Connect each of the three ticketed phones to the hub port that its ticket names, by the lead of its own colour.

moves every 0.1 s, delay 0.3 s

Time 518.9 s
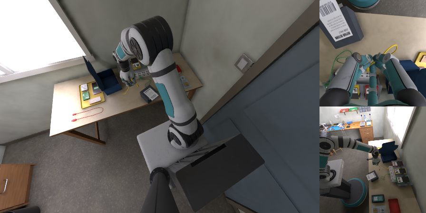C562 R442666390500600500413500549012t500486646i513496646m508512647r492511646l487495646e494544325

R494501489500529501500i500502500
R494501489500529500500r499497499
R494501489500529500500
R494502489500529500500
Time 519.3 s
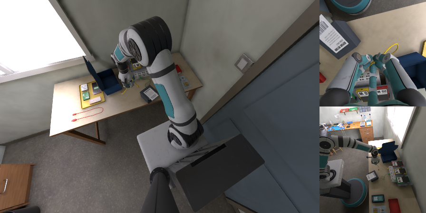C562 R439667387500600500437500578012t500486646i513496646m508512647r492511646l487495647e493544324

R494502489500529501500
R494502489500529501500i500501500
R494502489500529500500i501501500m499496498
R494502488500529500500
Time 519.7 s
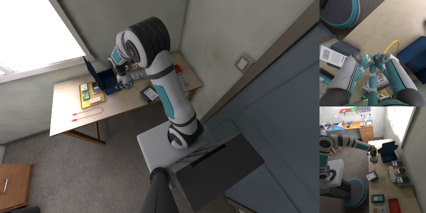C562 R436669382500600500476500597012t500486646i513496647m508512647r492511646l487495647e491544322

R494503488500529500500
R493504488500529500500
R492505487500529501500r499498499l503503499
R492506487500529501500
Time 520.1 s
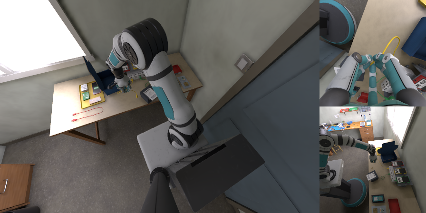C562 R433670377500600500519500598012t500486646i513496646m508511647r492511646l487495647e489544320

R492507487500529500500r499498500
R491508486500529500500
R490509486500529501500
R490510485500529501500r498497499
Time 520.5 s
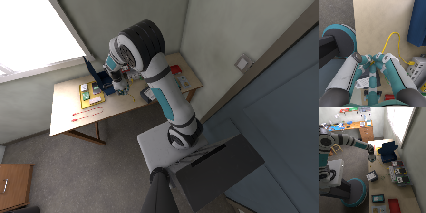C562 R429673372500600500559500581012t500486646i513496646m508511647r492512646l487496647e487545319

R490511484500529500500i501502500l502502498
R489512484500529500500
R489512485500529501500m499497498
R489512484500529501500
